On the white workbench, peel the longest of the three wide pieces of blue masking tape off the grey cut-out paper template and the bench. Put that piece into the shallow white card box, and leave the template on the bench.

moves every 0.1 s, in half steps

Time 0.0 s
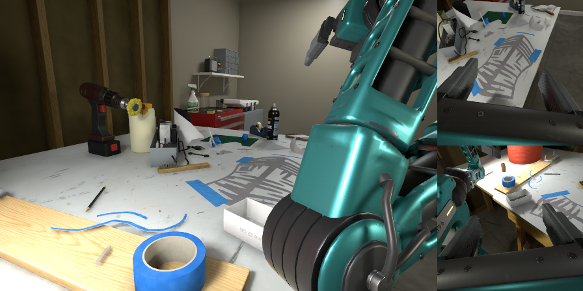C513 R637494399412529463459492591094e713546422 L553492363500539592596526489094e523535292

L500500500500500500496
L488506508499498498500
L470516520496496497491
L455522531496494497500
L447526538496492496493
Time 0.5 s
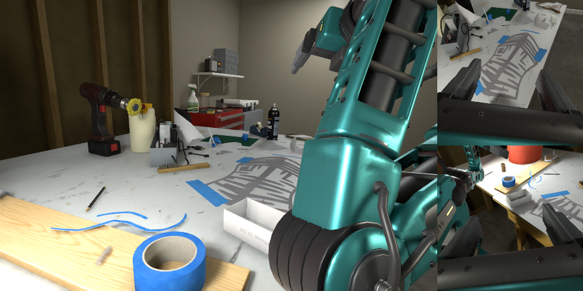C513 R637494399412529463459492591094e713546422 L546496368498541591597524492081e524537291

L438530542496490496500
L428536548494488496494
L423538552493486495500
L423538552495486494494
L426540553495486494500e498484492
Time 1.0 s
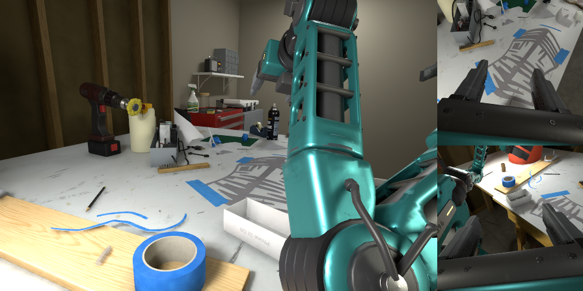C513 R637494399412529463459492591094e713546422 L526506382490547588598518501066e526539289

L428542552493486495496
L430544553492486493500
L438548554492484493500
L447556556492482493500
L455562556489480492500
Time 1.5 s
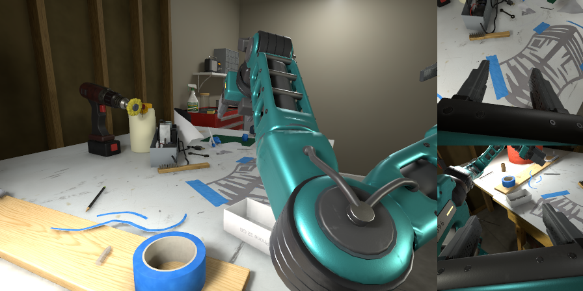C513 R637494399412529463459492591094e713546422 L509520397481555581598512515062e523531290

L459568556488480490500
L463572556488478490500
L468574556487476488500
L471574557487478488500
L471574557488478490500
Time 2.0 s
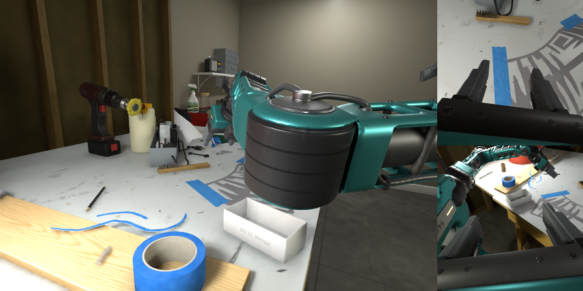C513 R637494399412529463459492591094e713546422 L500538411473566570595505532062e517515299

L471576557490476489500
L473570554490478489500e492434582
L475562548490482489500
L480554541491484491500
L483544538493486495500e508462574
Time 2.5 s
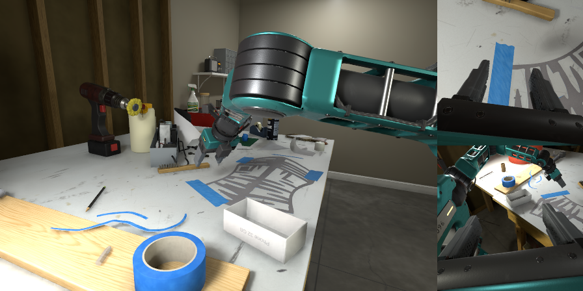C513 R637494399412530463459492591094e713546422 L492557424467575558587501548062e515499321

L488530526496490496500e509470554
hold
hold
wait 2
L501500502
R500502500 L500502500
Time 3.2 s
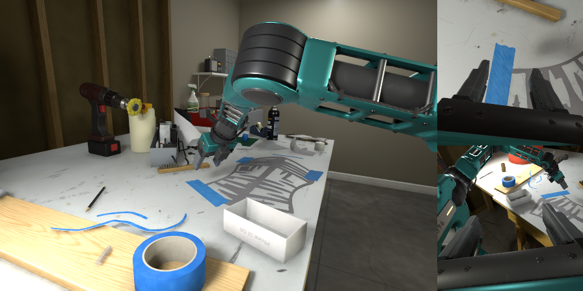C513 R637494399412529463459492591094e713546422 L491561427467577555585500552062e516495328

R500512500e500512500 L500512500e500510500
R500528500e500528500 L500528500e500528500
R500540500e500538500 L500540500e500538500
R500540500e500540500 L500540500e500540500
R500530500e499532503 L500530500e500536500
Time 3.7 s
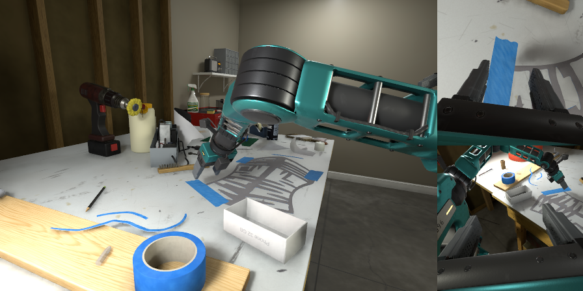C513 R637501399412530463459492591094e714554422 L491568427467577555585500552062e516502328

R500516500e499516503 L500516500e500520500
hold
hold
R500500500
hold
hold
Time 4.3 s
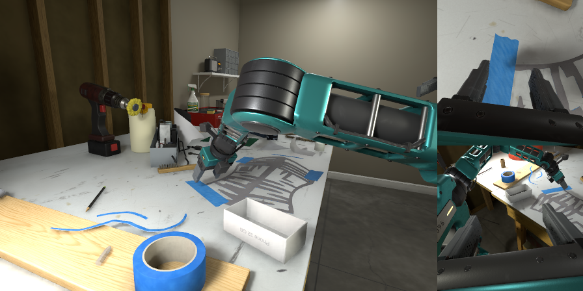C513 R637504399412529463459492591094e713556422 L491571427467577555585500552062e516505328

L489504514
L475508530503500501500e510484542
L465512542e516480559
L460512549504502503500e519488569
L461514547e519498564
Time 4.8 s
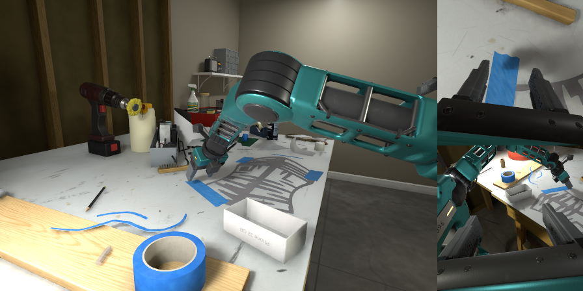C513 R637504399412529463459492591094e713556422 L484573436466575556586500552062e519502340

L466516539503500501500
L479518524503500501500
L489520510
L497516504e507498514
L500516500
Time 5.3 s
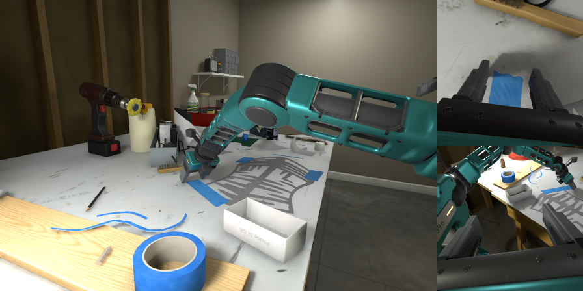C513 R637504399412529463459492591094e713556422 L478578442466574558586499551062e521505349

L500516500500500500497
L500516500497500499460
L500516500497500499460
L500516500499500498460
L497516499499500498460
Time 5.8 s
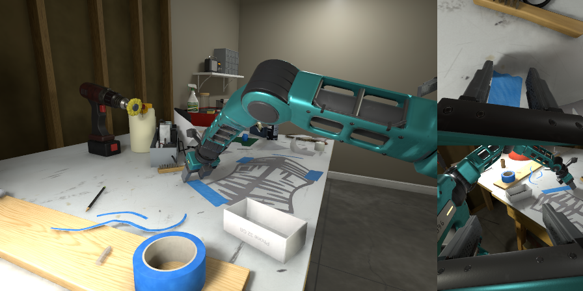C513 R637504398412529463459492591094e714556422 L478578442465574558586500552047e521504349

L501516502497500499490
L506516504497502499490
L503516501499502498490
L504516503499500498464
hold
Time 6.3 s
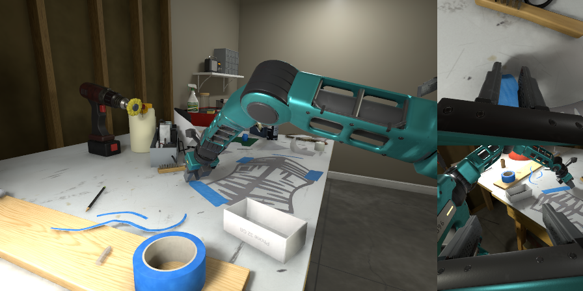C513 R637504398412529463459492591094e713556422 L478578442465574558586500551026e521504349

hold
hold
hold
hold
hold
L498508492
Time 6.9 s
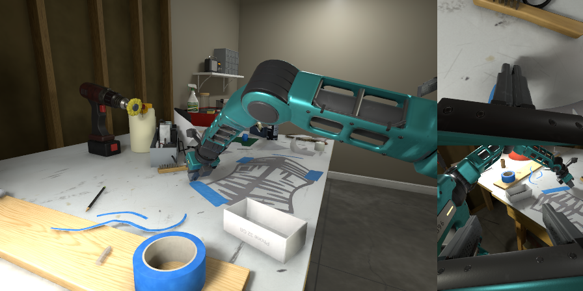C513 R637504398412529463459492591094e713556422 L478578442465574558586500551004e522504350

L499498485
L498490474
L495482460
L493486445497498499500
L494492438496496497500
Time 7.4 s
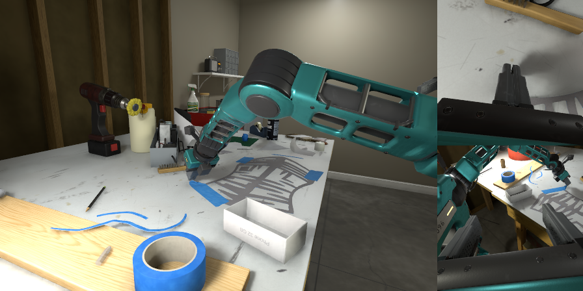C513 R637504399412529463459492591094e713556422 L478574435465574558586500552002e520500342

L492492435497496499500
L491492433
L493492432497496499500
L493494432
L493494432497496499500
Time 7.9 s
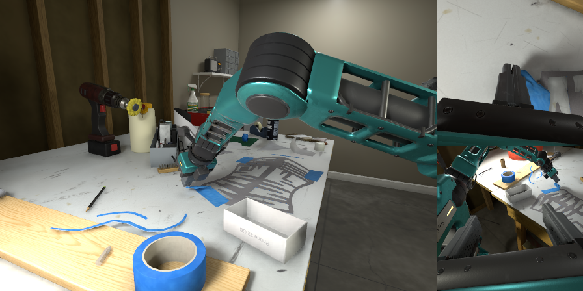C513 R637504399412529463459492591094e713556422 L476572416464575555584500554002e517499323

L493494432
L492494435497496499500
L494494438e507506438
L494492436e514480453
L491490433497496499500e520464459
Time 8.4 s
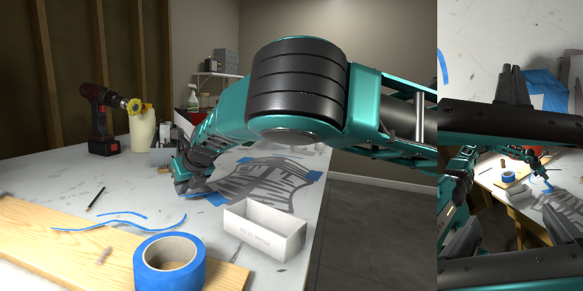C513 R637504399412529463459492591094e713556422 L475570398464576554583500556002e518502304

L490490431497494499500
L487486435497494499500
L485480438496494497500
L481474440496494497500
L480462452497494499500
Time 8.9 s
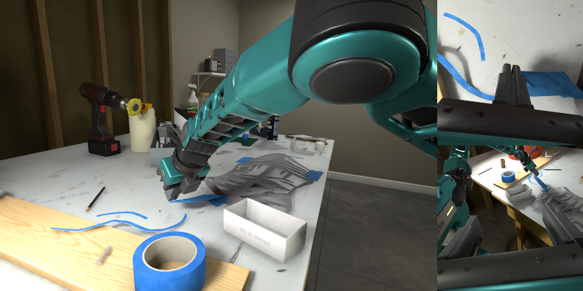C513 R637504399412529463459492591094e713556422 L471565381462578550580499561002e525491295

L484450463497494499500
L488438477
L492428488
L493420495498502501500
L496414497498504501500
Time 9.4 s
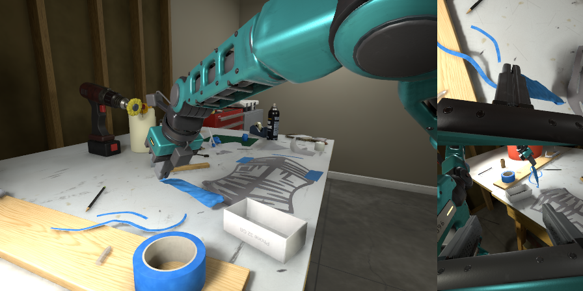C513 R637504399412529463459492591094e713556422 L468547375462579548578500562002e530487289

L499408494498506501500
L501404493498510501500
L503402492498512501500
L504402491496512502500
L519416493496512502500
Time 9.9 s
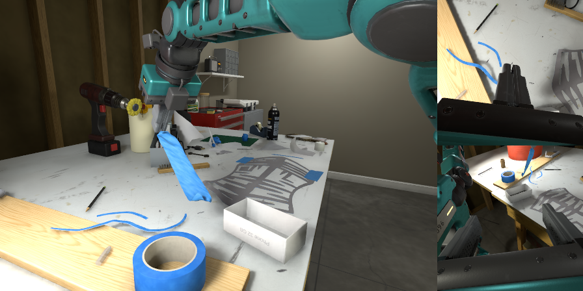C513 R637504399412529463459492591094e713556422 L469523373465579550583502556002e533484287

L538440495496514502500
L563466497497514504500
L584488498497514504500
L596500499498514501500
L597504498497514499500
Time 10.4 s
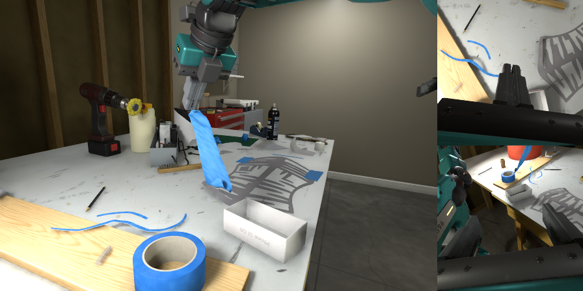C513 R637504399412529463459492591094e713556422 L485511372469580552590506544002e540481280

L598506500496514500500
L600504499496514502500e521506471
L600504499496514502500e506524472
L596504499496514500500e503522479
L583504501497512499500e502516486
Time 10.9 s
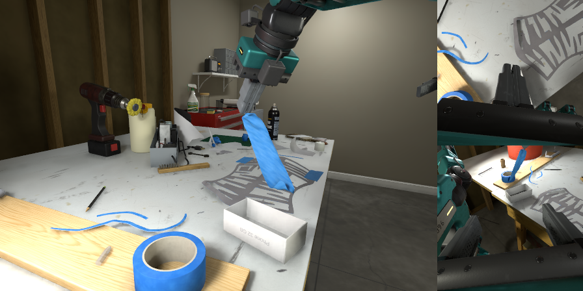C513 R637504399412530463459492591094e713556422 L515513372475581553595509531002e546483273

L567504500498510501500e491522491
L540502500e487518497
hold
hold
hold
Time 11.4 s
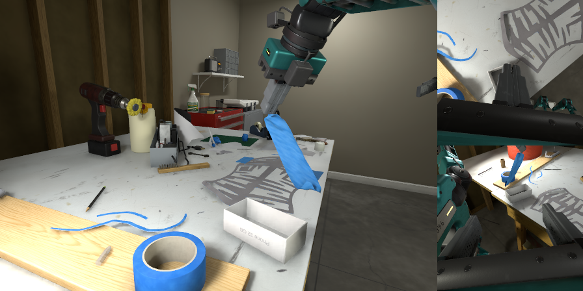C513 R637504399412529463459492591094e714556422 L524513372477582553596510527002e544486271

hold
hold
hold
hold
hold
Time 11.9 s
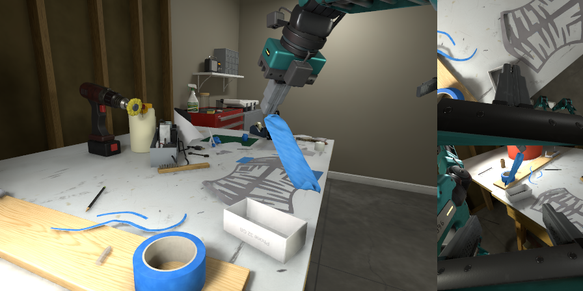C513 R637504399412529463459492591094e714556422 L524513372477582553596510527002e544486271

hold
hold
hold
L498504501
L487516505496500497500
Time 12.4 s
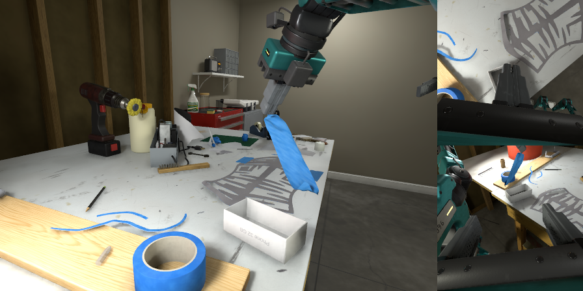C513 R637504399412529463459492591094e714556422 L524513372477582553596510527002e544486271

L471532510495498494500
L457546513494498492500
L451554514491498491500
L453556513491496491500
L457558513491496491500
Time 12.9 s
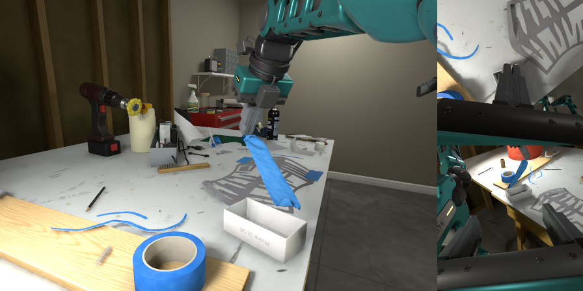C513 R637504399412529463459492591094e714556422 L514524374482586547596505528002e537488278

L469558509492496493500
L479558506493498495500
L487556505495498494500
L492554502494498492500
L495550503495498494500
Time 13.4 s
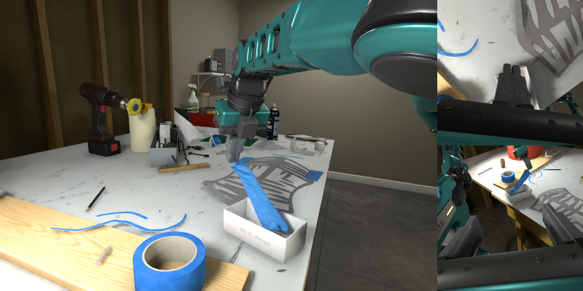C513 R637504399412529463459492591094e714556422 L507542377488591540595499530002e532491283

L496546502496498496500
L498542501496496496500
L498538501496494496516
L497530499496492496500
L497522499496492497500
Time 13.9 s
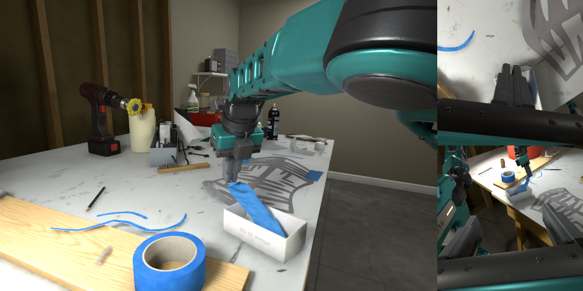C513 R637504399412529463459492591094e714556422 L506553377491593536594496535008e529492286

L497512499499494498500
hold
hold
hold
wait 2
L499504498498484496500
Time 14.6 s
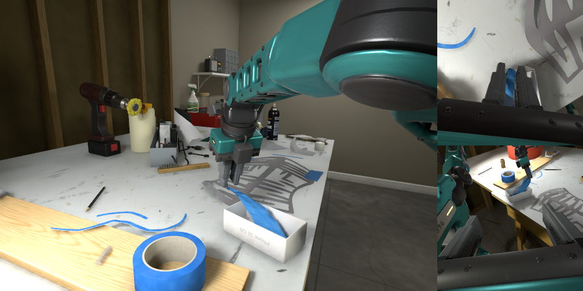C513 R637504399412529463459492591094e714556422 L506555377491593535593495538018e528492287

L498508496496466493500
L499512494496456488500
L499512494495448487500
L499512494495444487500
L498514492495444487500
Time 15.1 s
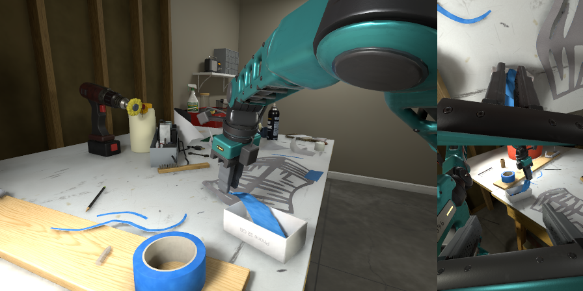C513 R637504399412529463459492591094e714556422 L506557375487596527567489573018e528489290

L498514492495444487500
L499514494496444484500
L503512492496444484500
L506512490495444487500
L510512488495444487500
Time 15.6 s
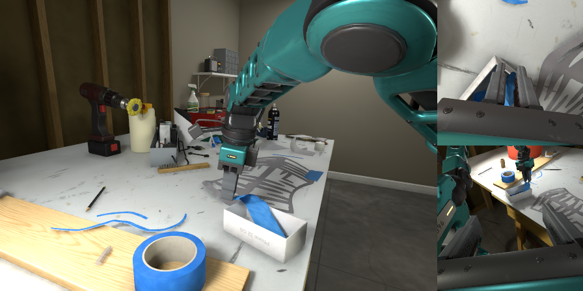C513 R637504399412529463459492591094e714556422 L506561373489598516518486597018e528485296

L514512488495446487500
L514512488495446487500
L514512488495444485500
L514512488495444485500
L514512488495446487500
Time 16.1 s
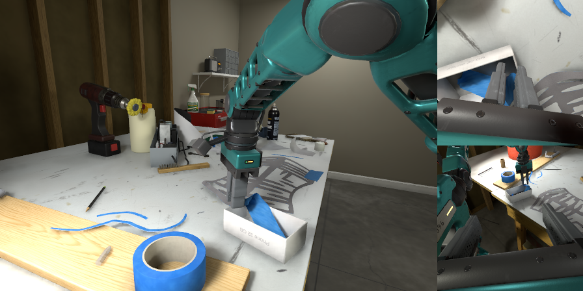C513 R637504399412529463459492591094e714556422 L510565370497600508464492593018e529482299

L513516491496450488500
L512520492496458488500
L508526494498468492500
L506530495499478494500
L506528495498484496500
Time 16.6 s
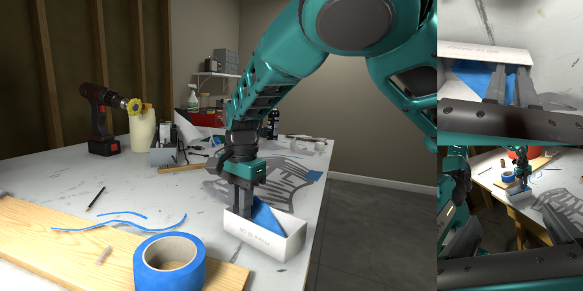C513 R637504399412529463459492591094e714556422 L513571368504600505433499574018e528482302

L503522496499488498500
L503512496499494498500
L502504499
hold
hold
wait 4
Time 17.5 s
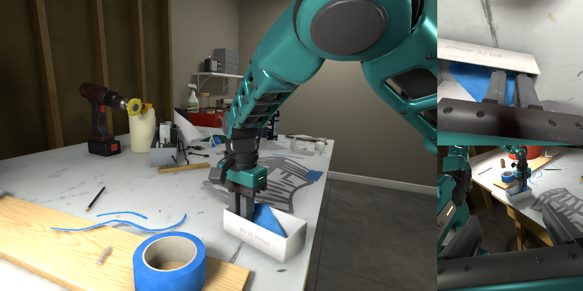C513 R637504399412529463459492591094e714556422 L514574367505600505429500570018e527482303

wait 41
L503500496500500500513
L506500490500500500526
L508500489
L508500489500500500529
L508500489
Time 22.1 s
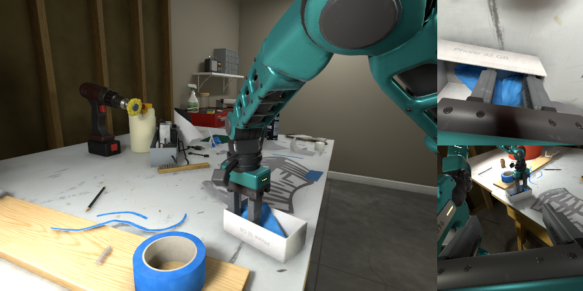C513 R637504399412529463459492591094e714556422 L515574365505600505429500570045e529481301

L508500489500500500524
L506500490
L507498492500500500518
L507498492
L507500492500500500516
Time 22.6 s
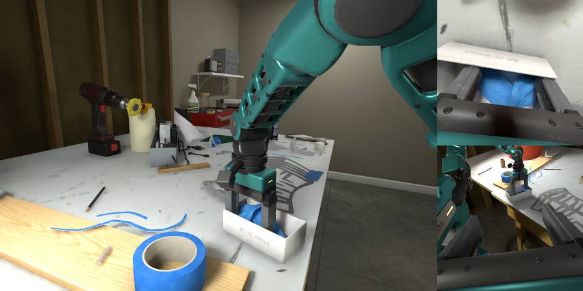C513 R637504399412529463459492591094e714556422 L517574362505600505429500570081e530479299

L508500494
L508500494
hold
hold
hold
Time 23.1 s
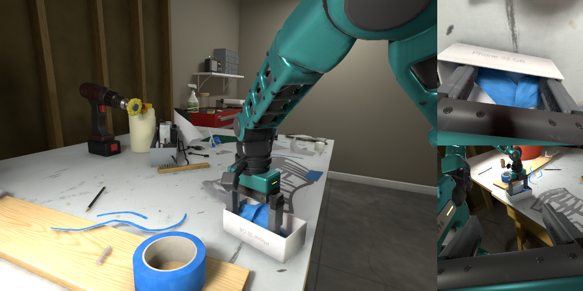C513 R637504399412529463459492591094e714556422 L519574361505600505429500570094e531478299

L502482499
L503466496
L503460496
L504462498
L502476499
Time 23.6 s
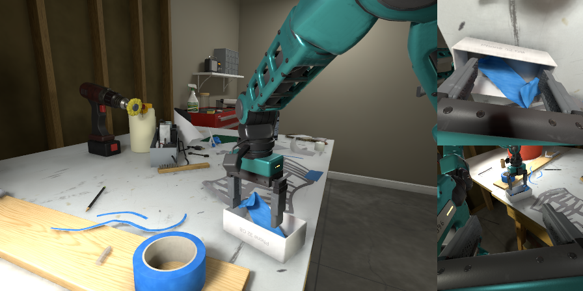C513 R637504399412529463459492591094e714556422 L519566360505600505429500570094e535475296

hold
hold
hold
L490504503496500506500
L481510503494500514500
L479510502497500513500
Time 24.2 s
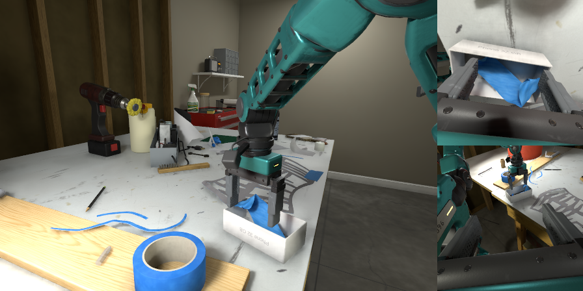C513 R637504399412529463459492591094e714556422 L517566361499600502429498570094e535474298

L480508501504500507500
L485506501
L494506501501500502488
L501506497501500502500
L505506493504500503475
